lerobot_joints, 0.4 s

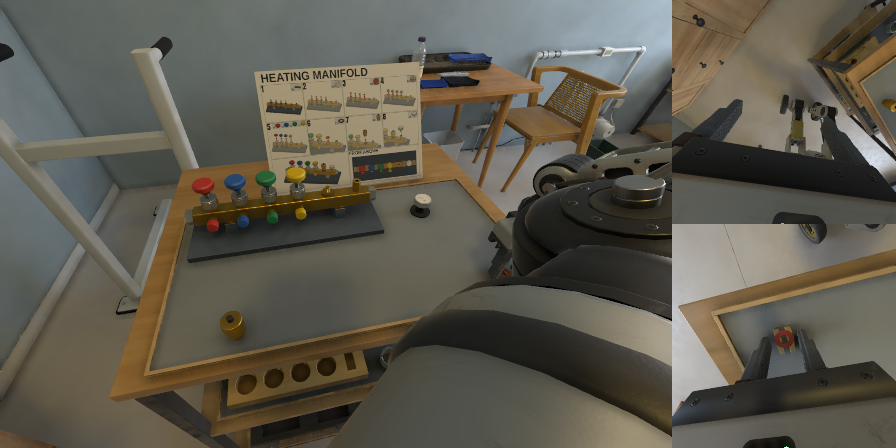R joints 68 132 -108 118 -93 53 20, 93 -535 827, 0 0 -100, 57 82 0, 38. L joints -25 125 38 116 122 -83 43, 364 275 1073, 0 0 -100, 0 -100 0, 110. Torso joints 392. Base. Head -47 43. Camera 97 -60 1270, 50 -53 -69, -73 -69 0
{"right_j1.pos": 67.6, "right_j2.pos": 131.9, "right_j3.pos": -107.6, "right_j4.pos": 118.4, "right_j5.pos": -92.7, "right_j6.pos": 52.9, "right_j7.pos": 19.8, "right_grip.pos": 34, "left_j1.pos": -25.0, "left_j2.pos": 125.4, "left_j3.pos": 38.1, "left_j4.pos": 115.5, "left_j5.pos": 122.0, "left_j6.pos": -83.3, "left_j7.pos": 42.7, "left_grip.pos": 100, "t1.pos": 391.9, "forward.pos": 0.0, "left.pos": 0.0, "turn_left.pos": 0.0, "pan.pos": -46.7, "tilt.pos": 43.3}

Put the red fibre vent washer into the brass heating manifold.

{"right_j1.pos": 66.6, "right_j2.pos": 132.8, "right_j3.pos": -104.6, "right_j4.pos": 119.5, "right_j5.pos": -91.2, "right_j6.pos": 54.7, "right_j7.pos": 13.2, "right_grip.pos": 16, "left_j1.pos": -25.0, "left_j2.pos": 125.3, "left_j3.pos": 38.0, "left_j4.pos": 115.5, "left_j5.pos": 122.0, "left_j6.pos": -83.3, "left_j7.pos": 42.7, "left_grip.pos": 100, "t1.pos": 392.0, "forward.pos": 0.0, "left.pos": 0.0, "turn_left.pos": 0.0, "pan.pos": -46.6, "tilt.pos": 43.3}
